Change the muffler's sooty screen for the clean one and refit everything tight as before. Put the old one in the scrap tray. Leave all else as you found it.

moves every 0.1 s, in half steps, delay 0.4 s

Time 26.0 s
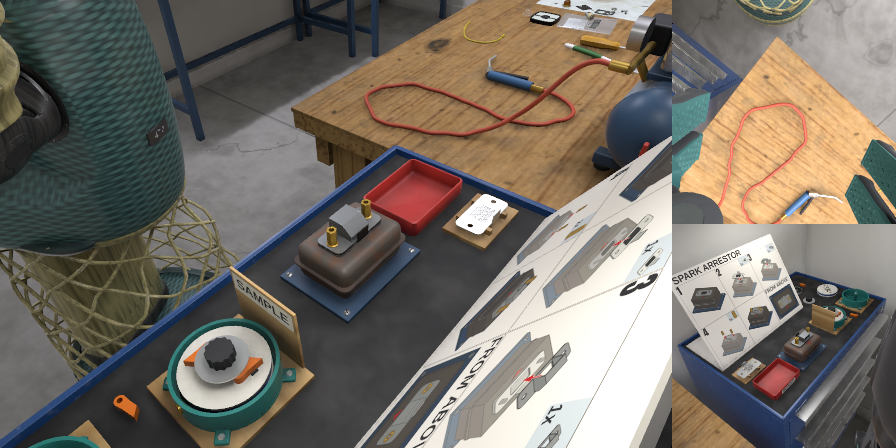C542 R493550484500600499530501595112e421481390

hold
B500500494
B500500479
B500500461
R498498496 B500500451
B500500451
R500500500 B500500461
B500500478
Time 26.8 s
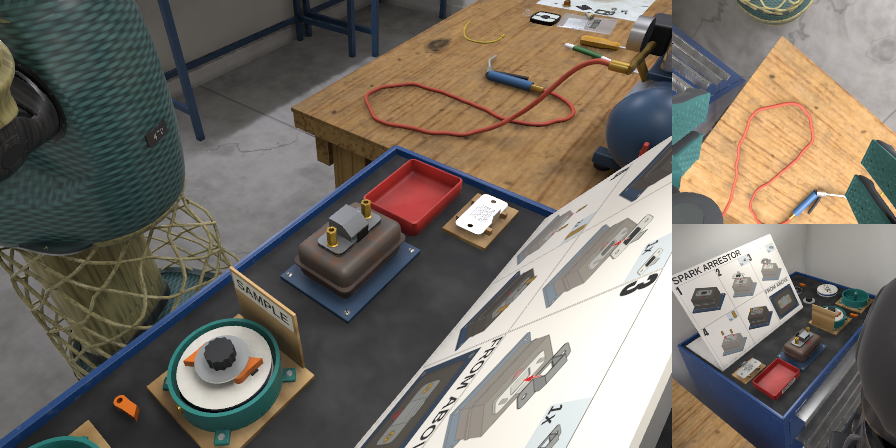C542 R494550477500600499536501593112e415481386

hold
R502500504
hold
hold
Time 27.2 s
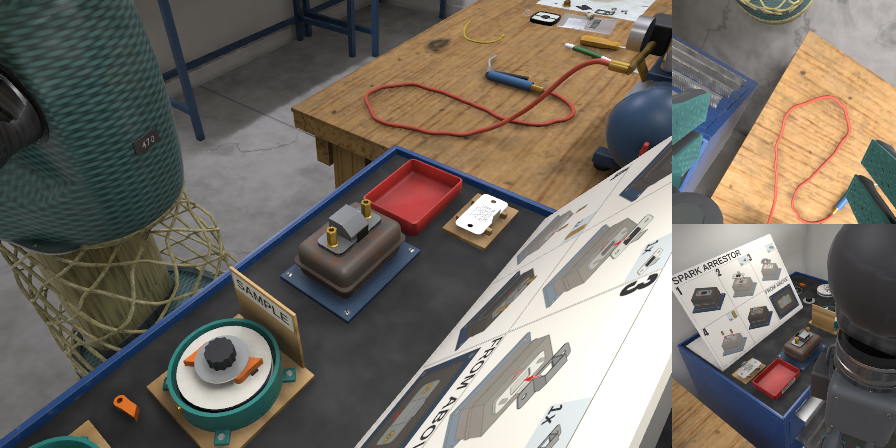C542 R493550461500600500546500589112e405481380

hold
hold
R499504484500484500460
R498508467500464500460
R497514444500442500460e514536427
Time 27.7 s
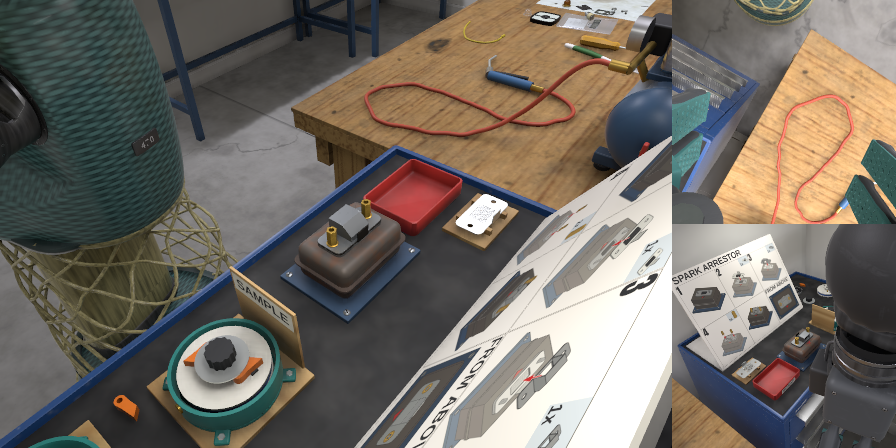C542 R493550461500600499546501589112e405481380

R496520432500426500460e518548406
R497522420500414500460e517558398
R497522413500408500500e514566395
R495522412499404502500e513572397
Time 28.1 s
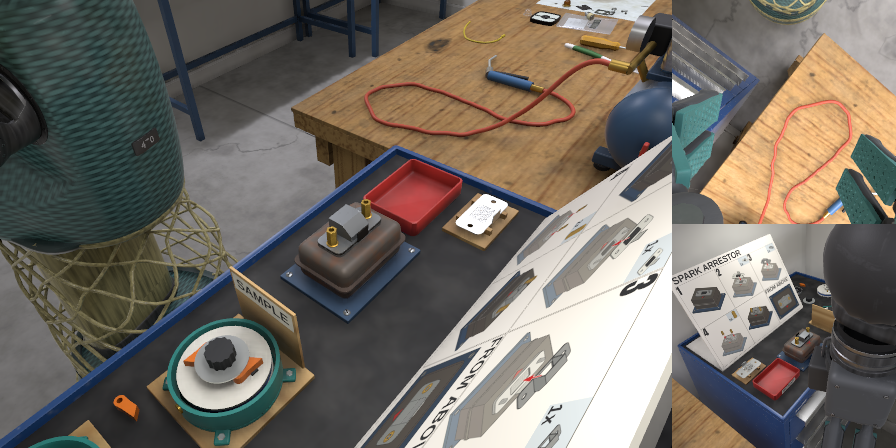C542 R493551456500600499529501596089e406483376

R495522412499404502500e508574404
R495524412500404500500e502576409
R495524412500402500500e498578414
R495522412497402501500e497576420
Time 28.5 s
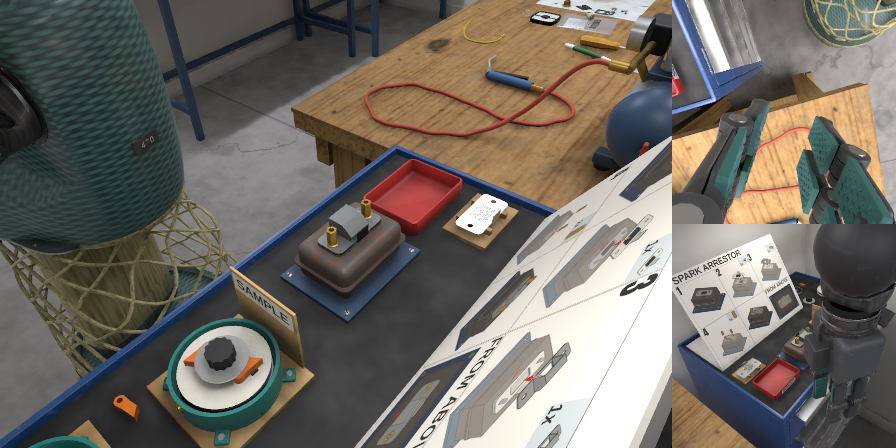C542 R492556436500600500456500590036e410499349

R497524413497404501500e494576428
R496524415500404500500e489576432
R494524413500404500500e484574435
R495522412498404499500e481570443
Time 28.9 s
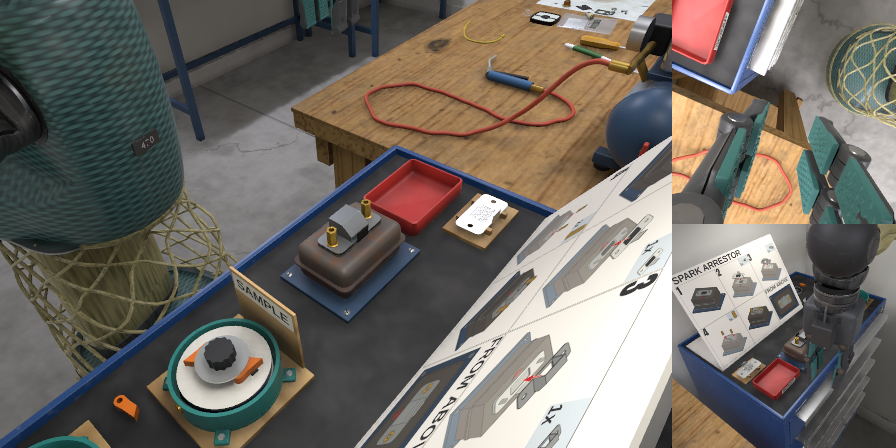C542 R492560419500600500411500545036e410512333

R497522416497406501500e481566450
R496522417499408502500e478564454
R496522417499408502500e476560457
R495520419500410500500e474558460
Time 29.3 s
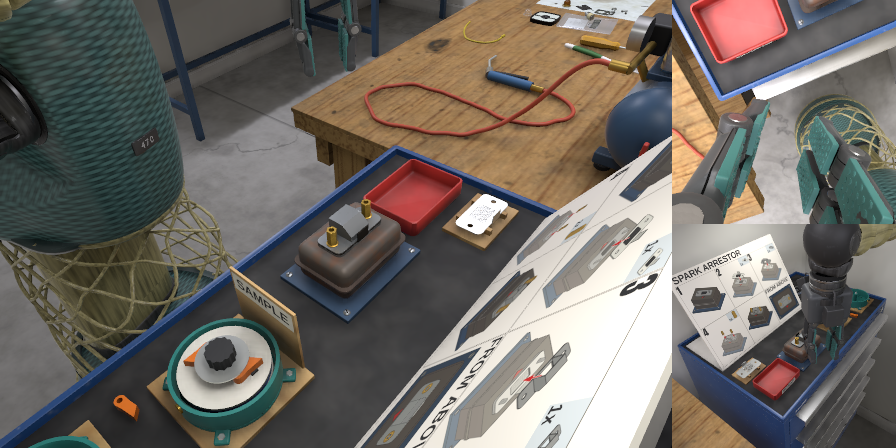C542 R491566400501600500403501475036e407529318

R496520422498412499500e476558464
R497520420498412499500e474552467
R497522420500412500500e472548471
R496520424500414500500e468534476
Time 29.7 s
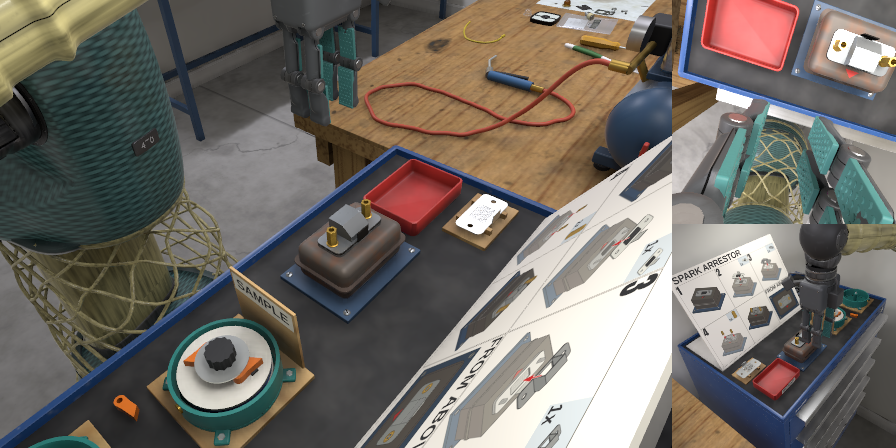C542 R490570381500600500442500419036e402543307

R496518432498422499500e469524481
R497512447497438501500
R499510466497460501500e491520492
R500506478500474500500e516554491
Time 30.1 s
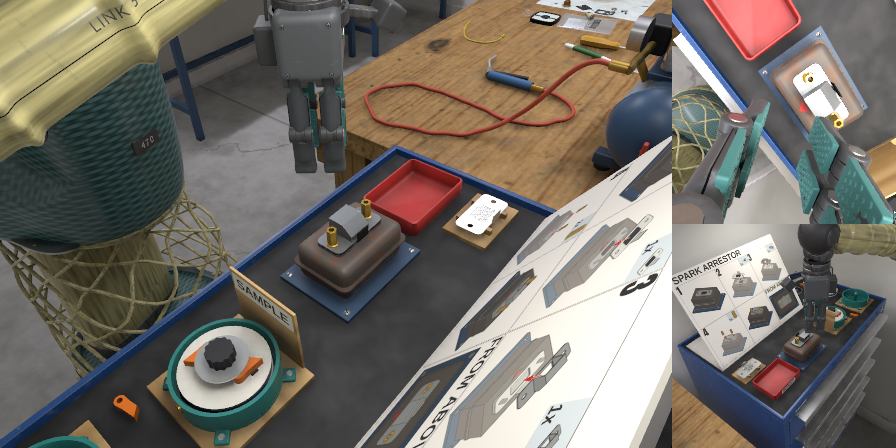C542 R489575364500600501504501400036e396555300

R501504488500486500500e520560492
hold
R499498502
hold
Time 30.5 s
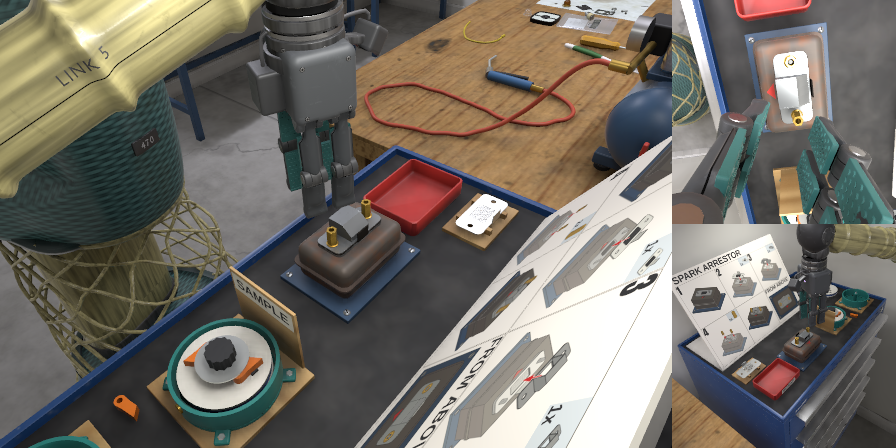C542 R489577353500600500545500411036e392564296

hold
hold
R496518492500498500483e499526494
R489532485e496556488
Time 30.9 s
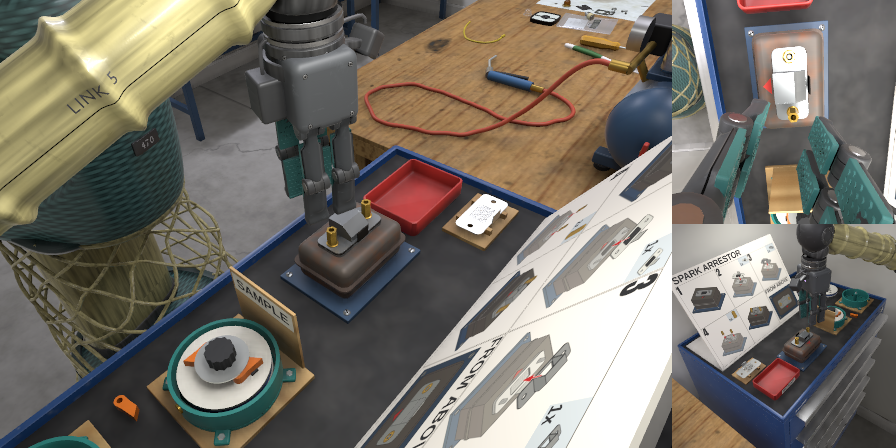C542 R489578352500600500547500412036e394567295

R488534482e498560489
R493528485e496542492
R498524496e496528495
R499524502e499522497
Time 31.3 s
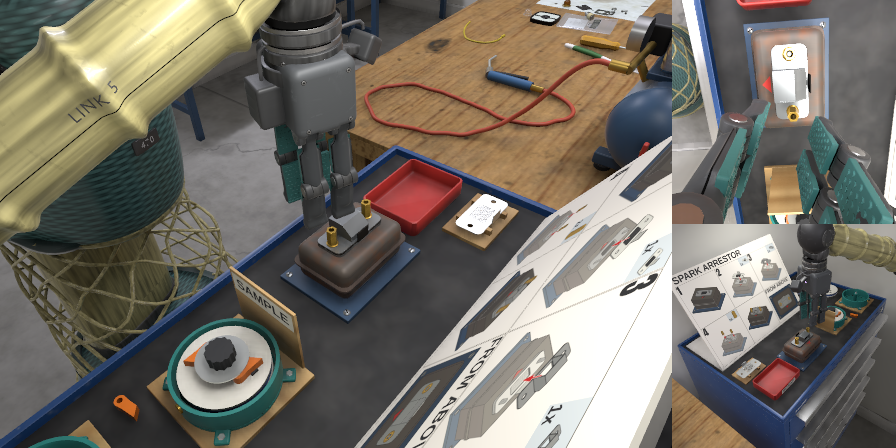C542 R488580351500600500547500412029e394569295

R499522502e501518498
R500518500e498508499
Re500504500
R501502503500500500481
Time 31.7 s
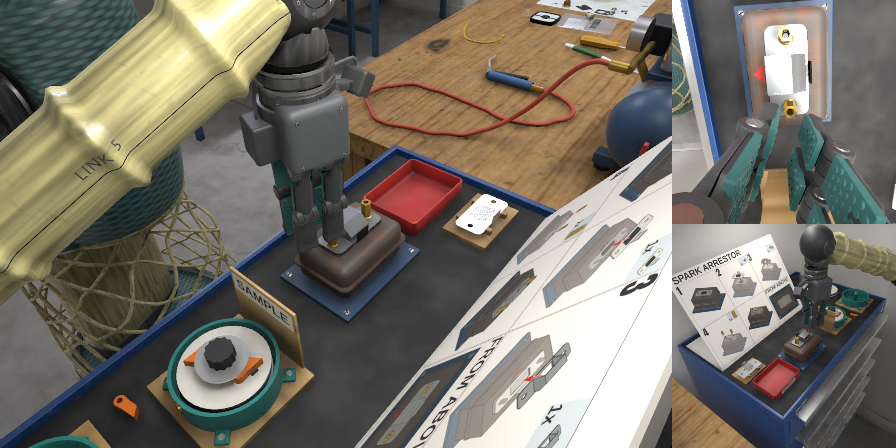C542 R487587349500600500547500412019e393580293

hold
hold
R500498500
hold
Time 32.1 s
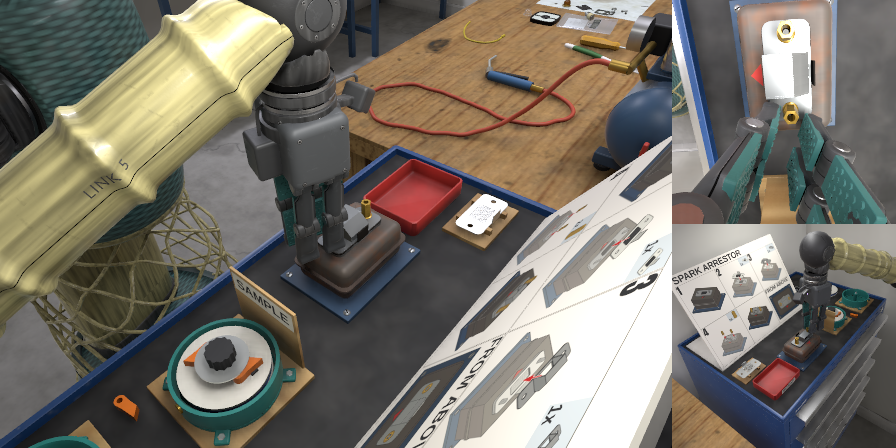C542 R487589349500600500547500412016e393582293

Re504514501
hold
hold
hold
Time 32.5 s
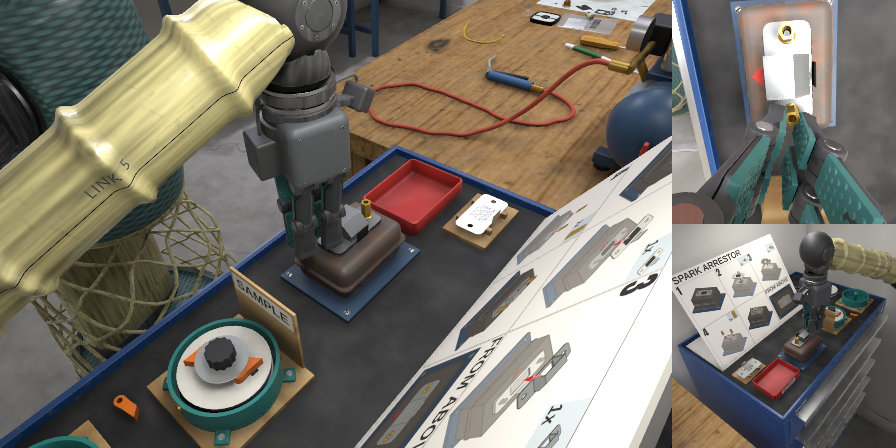C542 R487590349500600500547500412009e393582293

hold
hold
hold
R500498500500500500510
hold
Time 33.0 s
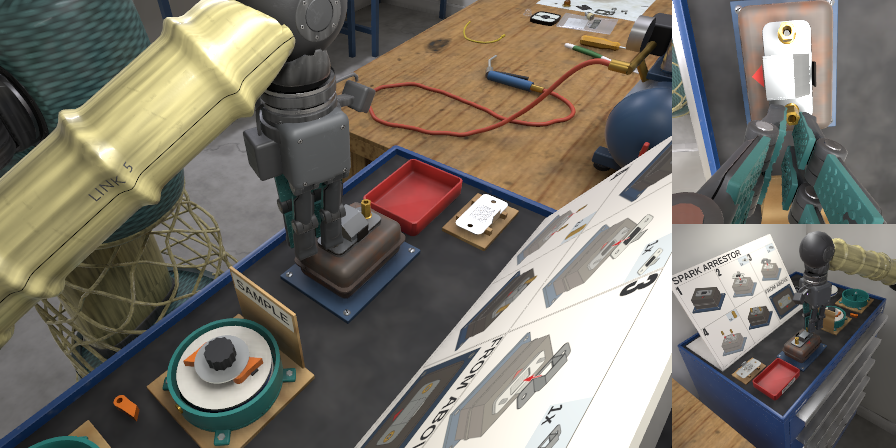C542 R487590349500600500547500412009e394584293

hold
hold
R501494503
R499482502498502499500
R499470502498508499505e501470503
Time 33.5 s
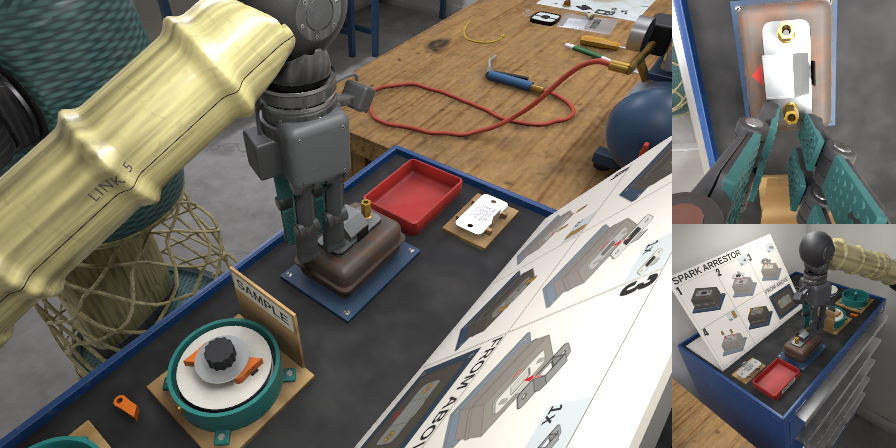C542 R486589348500600500547500412019e394584293

R501460503500516500500e495448504
R504462505500534500516e494444505
R510472510500558500500e504460508
R514482515500578500500e513474509
R516486516500592500500e515476510
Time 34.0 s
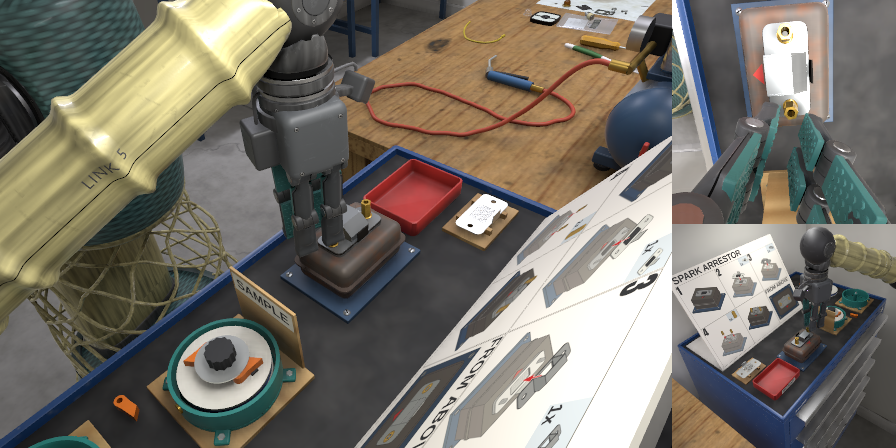C542 R486586348500600500545499411020e394581293

R513488516500600500500e509474508
R511490515500600500500e509476508
R513496513500600500500e507480507
R514500515500600500500e503476507
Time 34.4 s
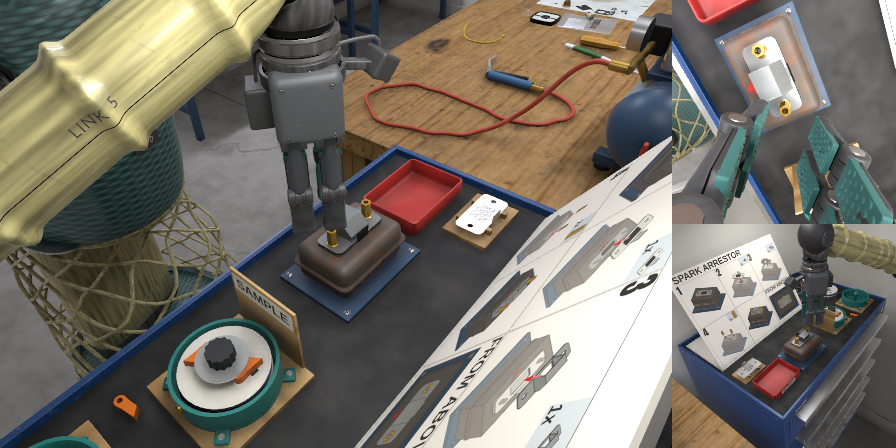C542 R488580350500600500506500400036e394571295

R514500515500600500500e504476508
R509498511500602500500e501480506
R505498506500604500500e495478504
R500500500500604500500e492482502
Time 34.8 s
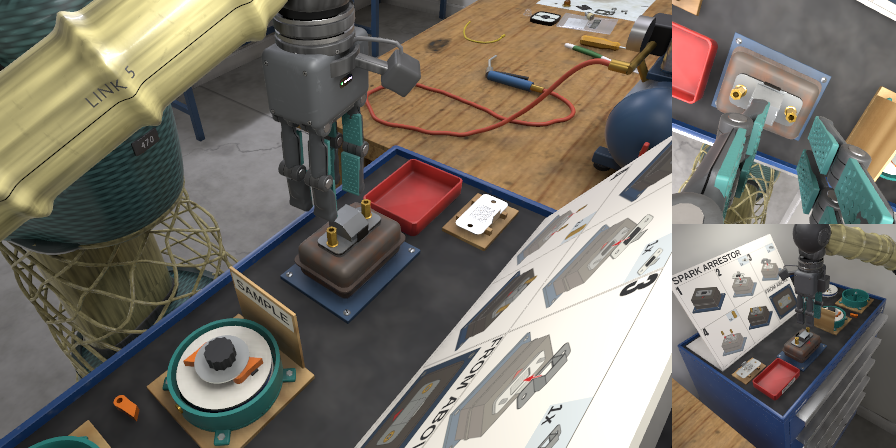C542 R491578353500600500436500423036e396566296

R500500500500604500500
R500500500500604500500e489478502
R499498502500606500500e491478503
R499500502500606500500e491480503
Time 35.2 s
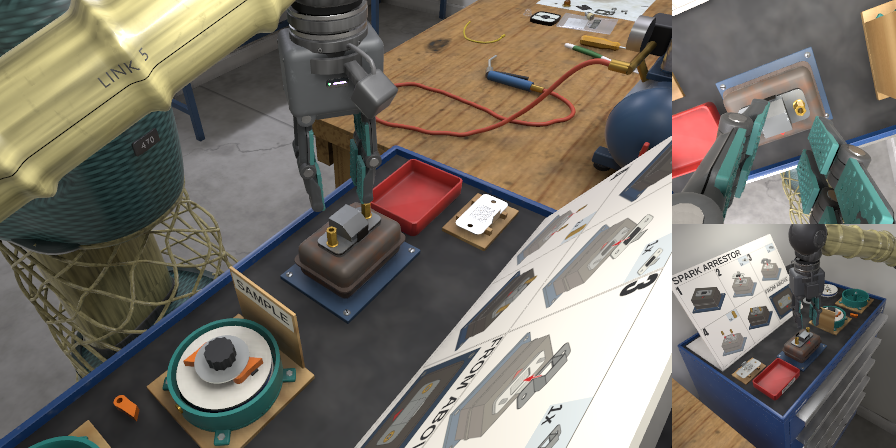C542 R493578355500600500401500489036e396561298

R500498500500606500500
R500498500500606500500e491478503
R501498503500604500500
R501500503502604501500e492480504
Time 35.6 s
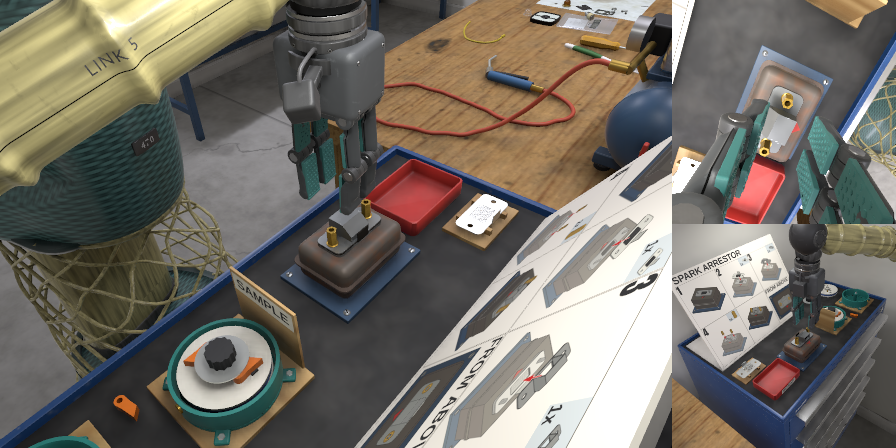C542 R493578355500600500422500563036e394557298

R500498500500606500500
R500498500500606500500e491478506
R499498502500604500500
R502500501500604500500e491478506
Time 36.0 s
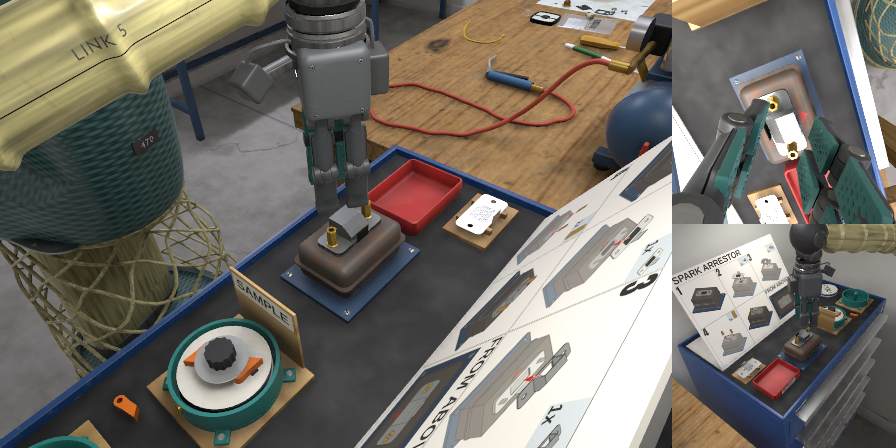C542 R493578355500600500500500600036e391550299

R500498500500606500500
R500500500502606501500e490476508
R499498502500604500500e493478507
R499500502500604500500
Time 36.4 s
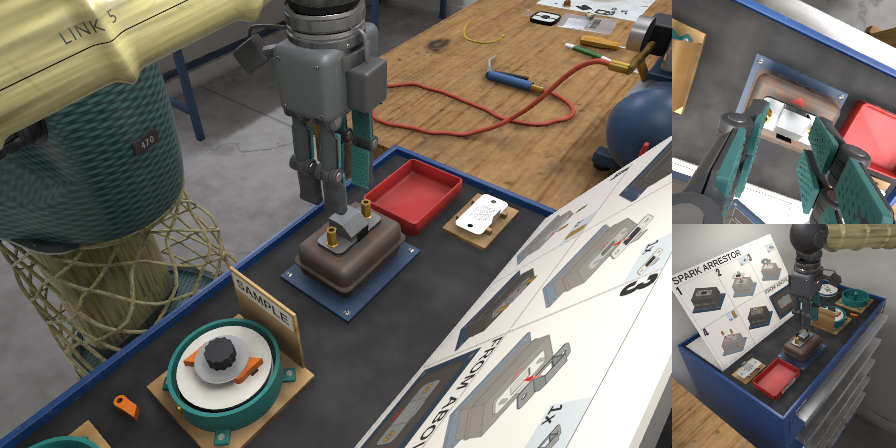C542 R493578355500600500564500577036e389546300

R502498501500604500500e490472510
R502498501500596500500
R502500501500584500500e493478510
R499498502500554500500
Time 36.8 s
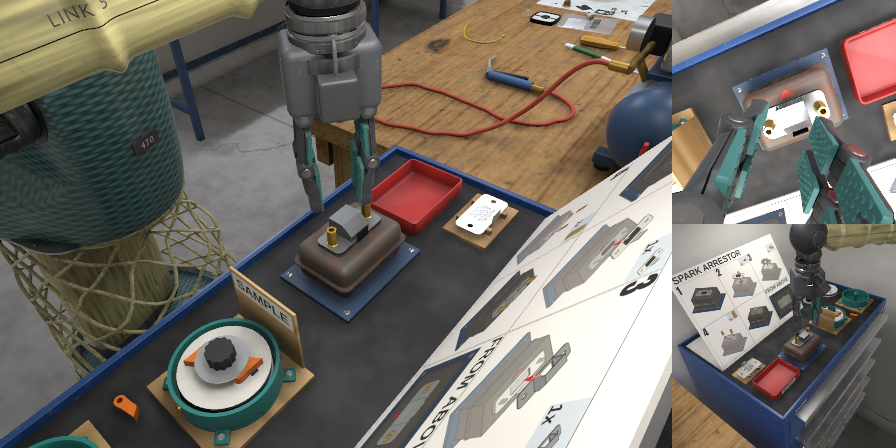C542 R493578355500600500600500508036e387541302

hold
R500498500500504500500
R500500500500500500500
hold
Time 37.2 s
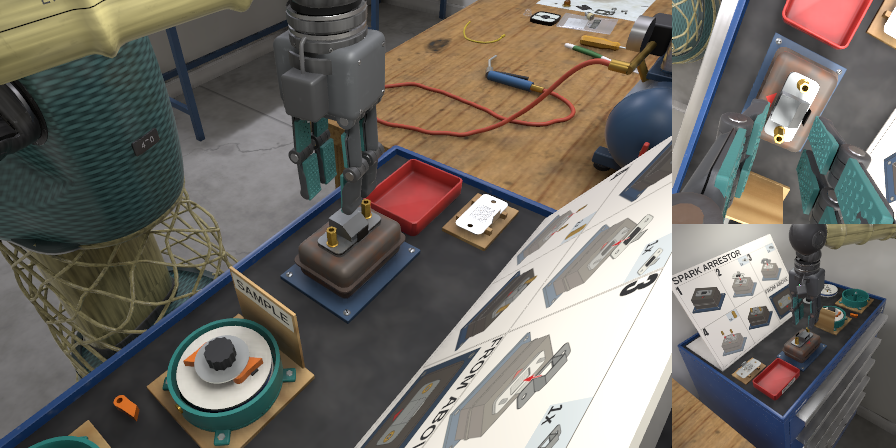C542 R493578355500600500580500441036e385535304

Re494482508
Re486458520
Re482442529
Re482438534
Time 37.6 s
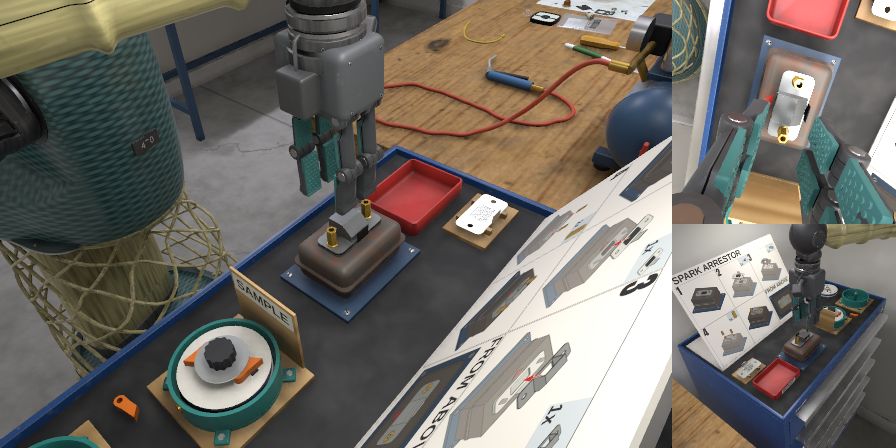C542 R493578355500600500574500433036e385534305

Re484438538
R500498500e484438540
Re488440543
Re488440545
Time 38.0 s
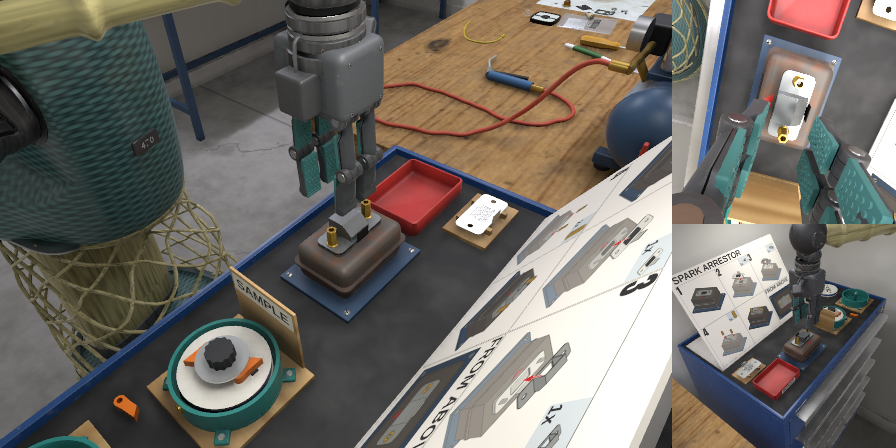C542 R493578355500600500575500434036e383527308

Re490440549
Re491442552
Re493444556
Re495444557
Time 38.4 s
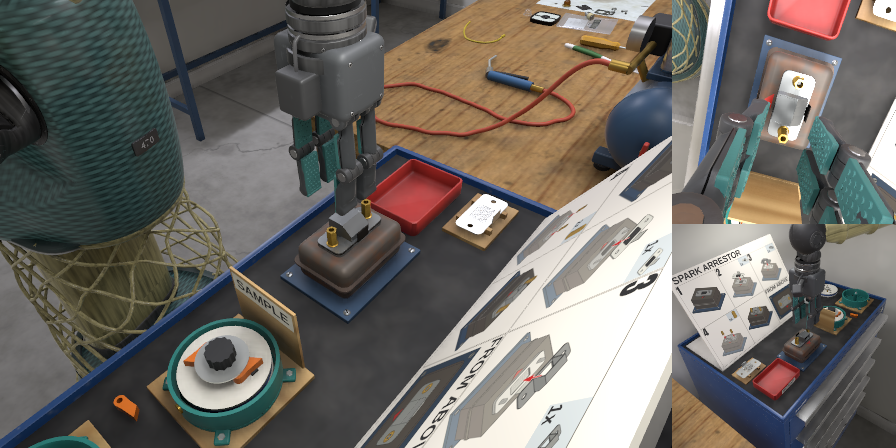C542 R493578355500600500575500434036e380513317

Re497446561
R502498501e499448565
Re501452566
Re502454567
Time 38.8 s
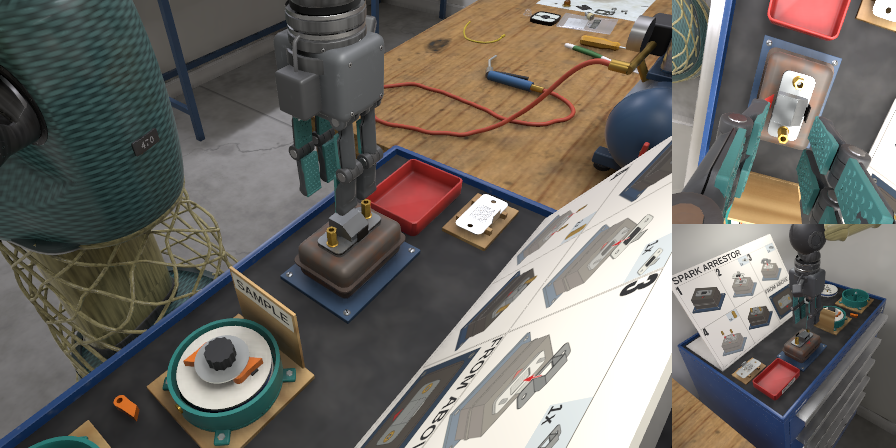C542 R493578355500600500575500434036e378501328

R500498500e506456569
Re507458571
Re508460573
R500500500498500499500e511464576
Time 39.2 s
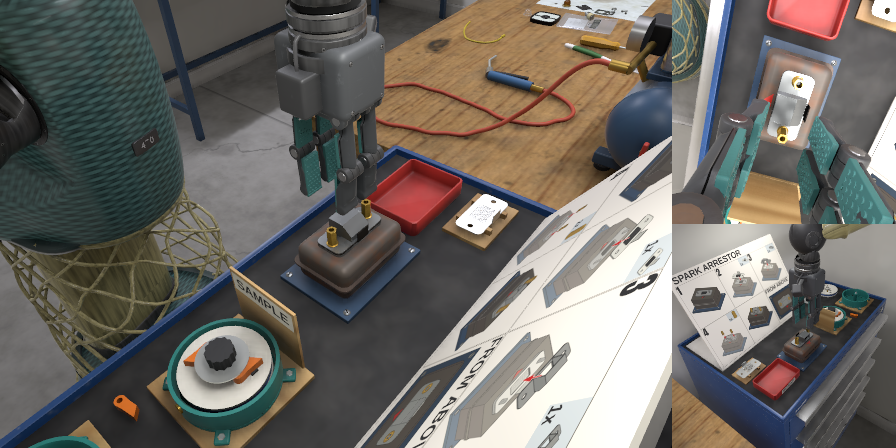C542 R493578355500600500575500434036e378490342

Re516464586
Re517470582
R501498503e518476576
Re521480575
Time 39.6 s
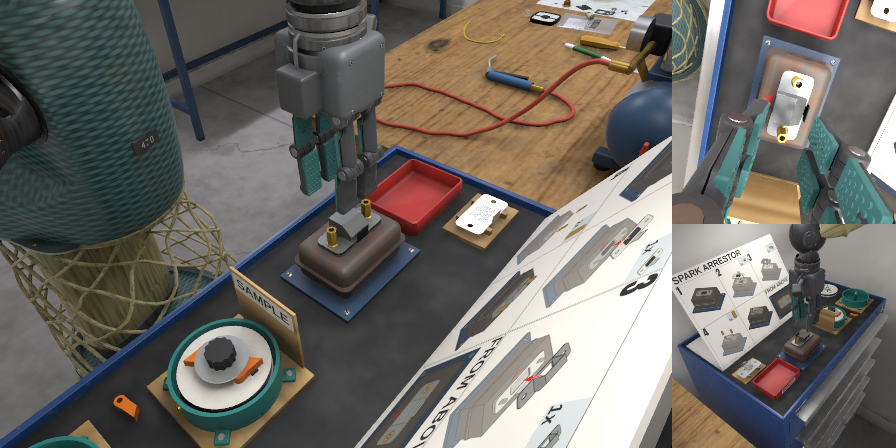C542 R493578356500600500575500434036e379482355

R500498500e521484568
Re513492541
hold
hold
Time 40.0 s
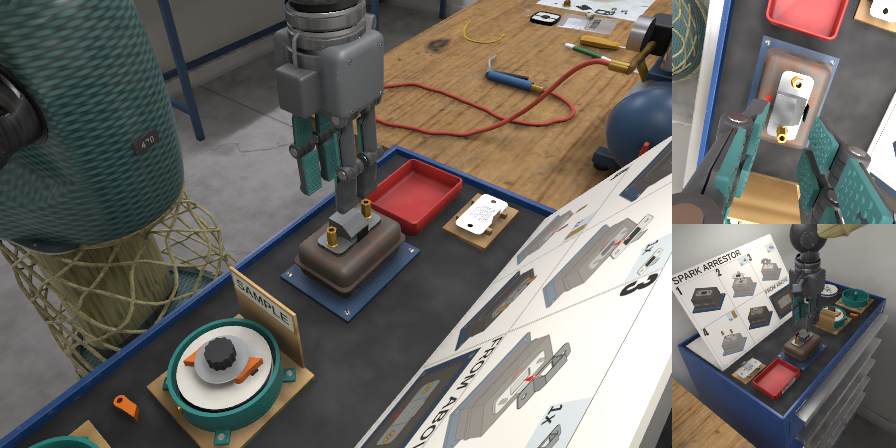C542 R493578355500600500575500434036e383475373

hold
hold
R492508494500514500483
R481518482500528500500
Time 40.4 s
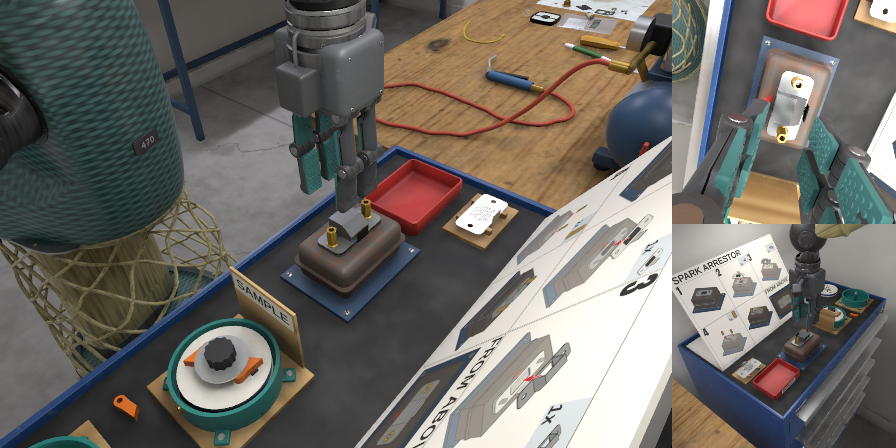C542 R493578355500600500575500434036e385473382

R473524476500536500500
R471526475500540500500
R476522481500532500500
R486516488500522500500
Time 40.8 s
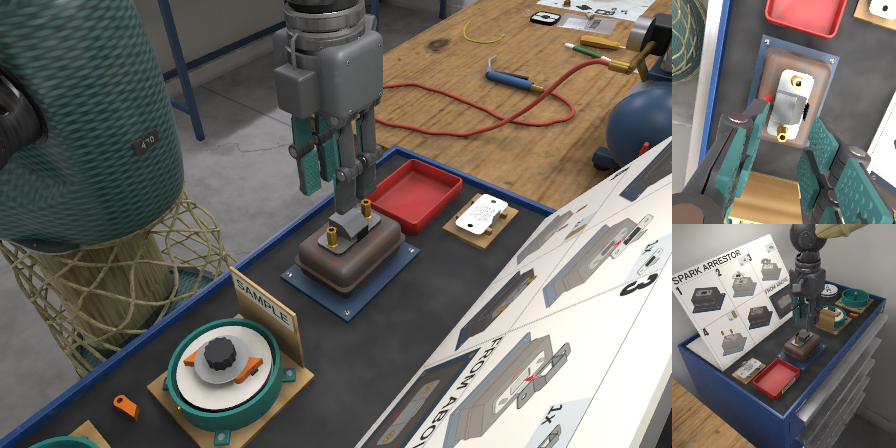C542 R492579355500600500572500431035e386473383

R492518494e504500501
R498522499e506502495
R500522500e508504496
R500518500e507504497
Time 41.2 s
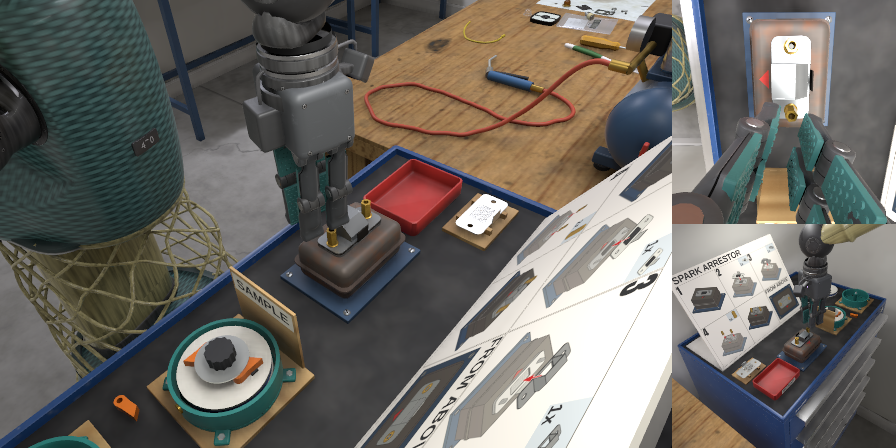C542 R487584350500600500551500414019e386472387

Re504502498
R500502500500500500481
hold
hold
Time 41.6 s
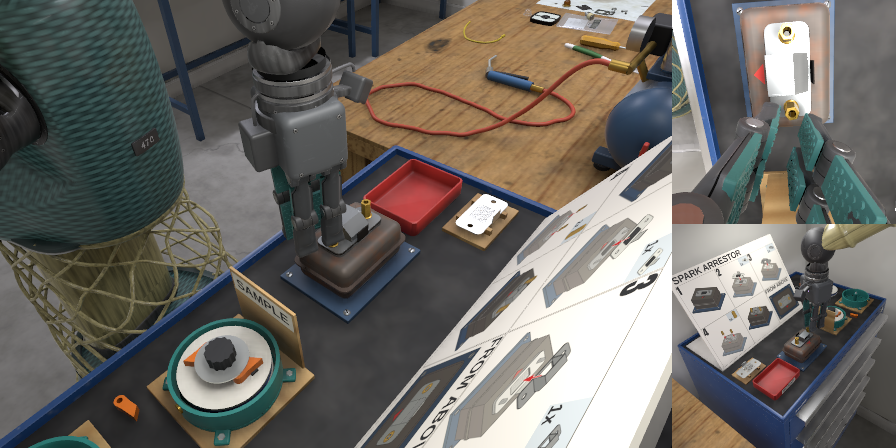C542 R486588349500600500547500412019e387472387

hold
R500500500500496500500
R502500497498472499500
R507500493498444499500e481510443
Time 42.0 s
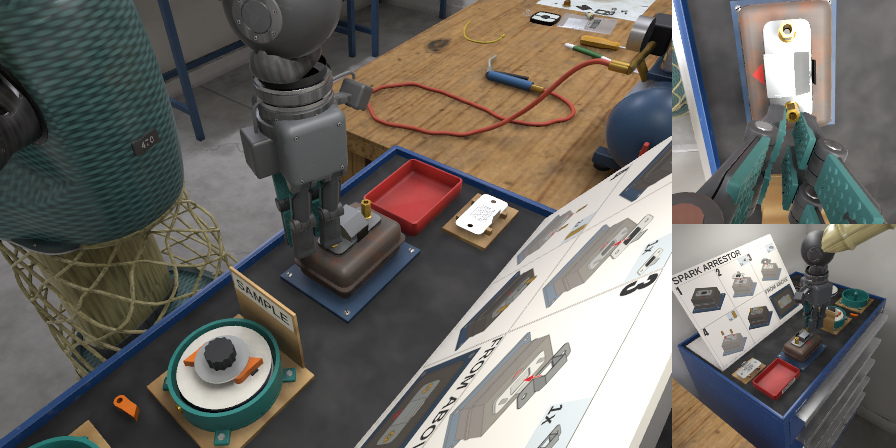C542 R486590349500600500547500412009e388473386

R508500491500430500500e479516425
R510500492500428500500e482518424
R511500495500430500500e484520428
R512500496500430500500
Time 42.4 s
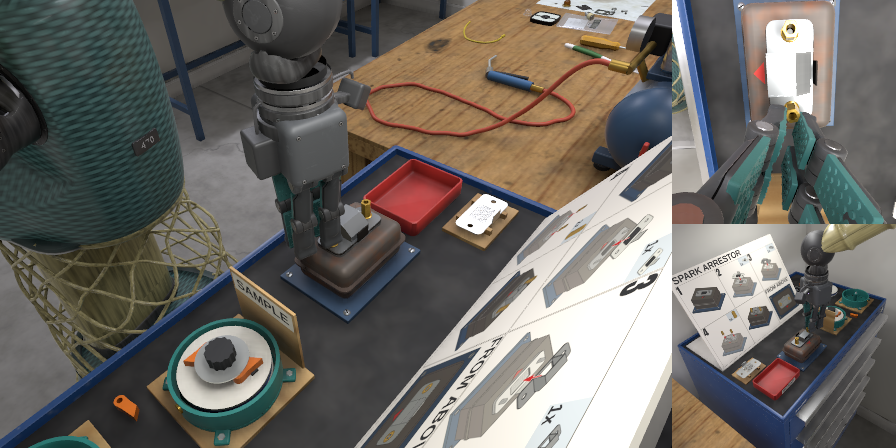C542 R486590348500600500555500416009e387473384

R513502499501428498500
R512502501501434498500
R507502500501458498500e492518458
R501502503501492498510
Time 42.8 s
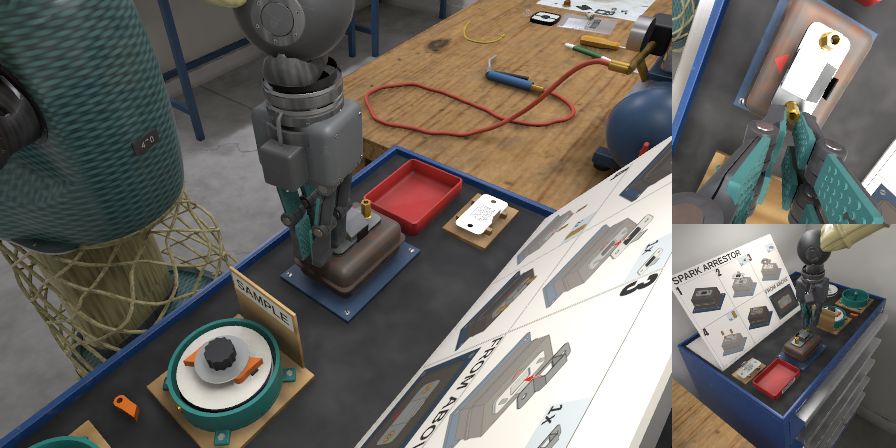C542 R488590347500600499589500455009e384476369

R492500504500544500505
R484500506500590500500e511470576
R482496512500610500500e515466595
R482498512500612500500e524468606
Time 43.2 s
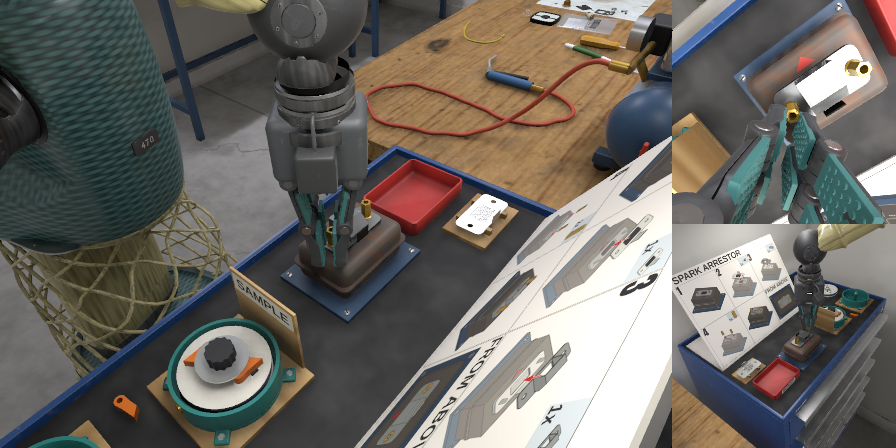C542 R491589346500600500600500498009e382481358

R488498514500612500500e531474614
R491498516500596500486e529484600
R498500503500518500500e505498518
R504500491500434500500
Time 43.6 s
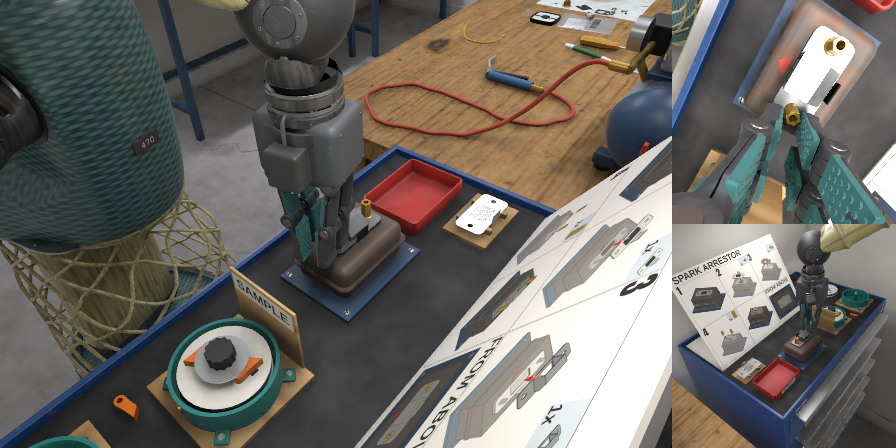C542 R487590348500600500578500437014e385474378

R510500485502392501500e468520391
R515500486500384500500e471530380
R518500491500384500500e474536385
R518500495501392498500e480540399
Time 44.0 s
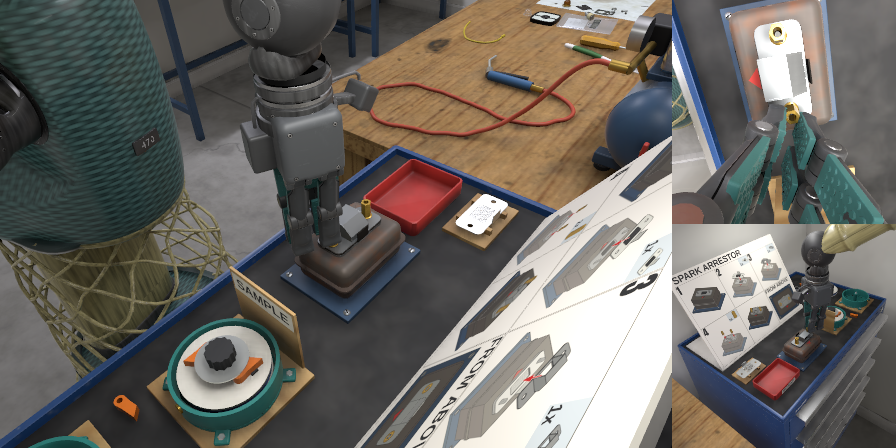C542 R486590349500600499542499409009e388472388

R511500498501432498500e486526435
hold
hold
hold
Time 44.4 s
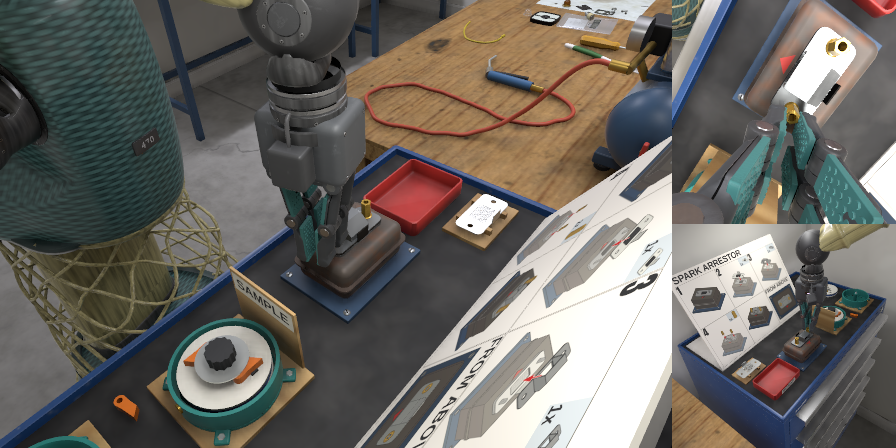C542 R489589346499600499595501469009e383478365

R492500502500544500510
R482500505500592500505e511468580
R482498512500610500500e516464601
R483498515500612500500e523468608
